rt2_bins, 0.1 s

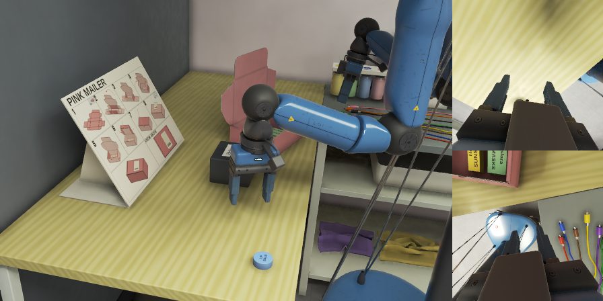R 339 -234 140, 14 17 -97, 32 -94 -12, 34. L 314 409 88, 5 -1 -100, -68 -73 -3, 66. Base. Camera -101 1185 617, 48 -77 -43, -84 -54 3

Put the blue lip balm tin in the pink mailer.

0 128 128 128 128 128 128 163 113 143 125 128 130 122 75 128 128 128
